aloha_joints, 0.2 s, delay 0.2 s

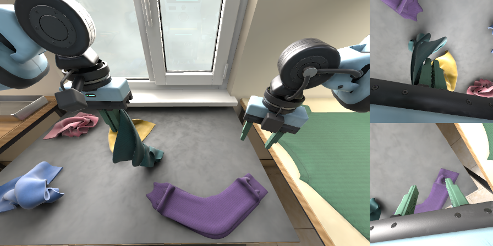R joints 152 47 -104 115 -72 87 92, 470 -206 329, 0 0 -100, -45 -89 0, 56. L joints 146 42 -88 110 109 -99 69, 471 176 382, 0 0 -100, 1 100 0, 3. Torso joints 256. Base. Head 0 43. Camera 242 0 608, 73 0 -68, 0 -100 0
[2.548, 0.725, -1.533, 1.919, 1.906, -1.731, 1.213, 0.03, 2.656, 0.817, -1.820, 2.005, -1.255, 1.520, 1.608, 0.51, 0.256, 0.000, 0.000, 0.000, -0.001, 0.750]

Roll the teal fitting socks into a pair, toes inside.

[2.563, 0.667, -1.504, 1.845, 1.926, -1.768, 0.938, 0.04, 2.655, 0.818, -1.820, 2.005, -1.256, 1.520, 1.608, 0.51, 0.256, 0.000, 0.000, 0.000, 0.000, 0.751]
